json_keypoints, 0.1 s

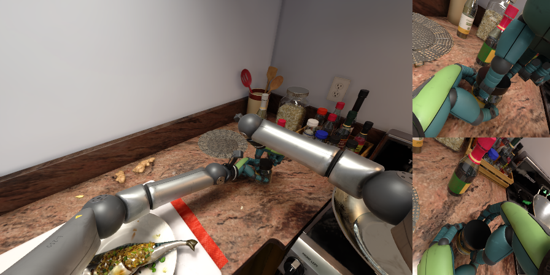R 680 -148 998, 0 -1 -100, 46 -89 1, 60, tips 10 6 124, 24 81 125, 6 82 126, -10 43 56, -22 42 51. L 677 -143 945, -3 -88 -47, -100 2 1, 51, tips 25 -11 124, 23 -78 126, 5 -76 126, -10 -43 55, -22 -42 50. Camera 138 11 1470, 82 10 -56, 12 -99 0
{"right": {"points": [679.8, -146.8, 1118.1, 661.2, -112.0, 997.9, 698.5, -183.2, 998.4], "thumb": [9.7, 6.5, 123.6], "index": [24.1, 81.3, 125.5], "middle": [5.7, 82.3, 125.5], "ring": [-10.4, 43.0, 55.7], "little": [-21.9, 41.5, 50.8]}, "left": {"points": [679.7, -37.8, 1002.2, 641.2, -142.7, 945.9, 712.2, -144.3, 945.1], "thumb": [25.4, -11.0, 124.4], "index": [23.4, -77.9, 125.6], "middle": [5.3, -76.3, 125.9], "ring": [-10.0, -43.0, 55.5], "little": [-22.1, -42.1, 50.5]}}

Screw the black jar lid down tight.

{"right": {"points": [676.1, -151.7, 1140.8, 654.4, -108.3, 1020.3, 701.2, -196.1, 1021.4], "thumb": [13.8, -2.9, 123.6], "index": [24.1, 94.6, 125.5], "middle": [5.7, 96.6, 125.5], "ring": [-9.8, 40.4, 60.3], "little": [-20.9, 39.0, 54.9]}, "left": {"points": [679.7, -38.2, 1002.5, 649.2, -143.5, 946.3, 705.0, -144.6, 945.7], "thumb": [22.5, -60.9, 108.4], "index": [21.3, -50.4, 118.0], "middle": [4.9, -51.6, 116.2], "ring": [-10.4, -42.4, 55.7], "little": [-21.5, -41.7, 50.6]}}
